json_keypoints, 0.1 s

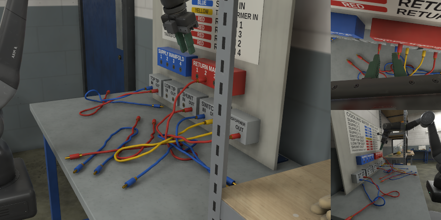R 677 -85 302, 39 9 -92, 22 -97 0, 25. Base. Camera 60 -1128 498, 44 84 -31, 89 -46 1
{"arm": {"points": [630.2, -96.2, 412.0, 672.0, -62.8, 302.2, 682.1, -106.9, 302.0]}, "base": [0.0, 0.0, 0.000]}

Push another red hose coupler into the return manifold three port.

{"arm": {"points": [615.9, -63.3, 428.7, 649.2, -16.4, 321.0, 672.2, -55.3, 320.6]}, "base": [0.2, 0.0, 0.000]}
